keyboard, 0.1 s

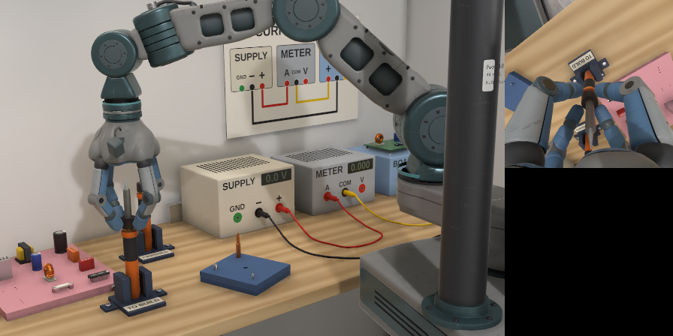R -206 329 1048, -1 100 0, -75 -1 66, 30, tips 0 -24 157, 24 0 157, 0 25 157, -24 0 157. Base. Camera 477, -1 23 97, 100 2 0

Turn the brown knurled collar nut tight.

> q11
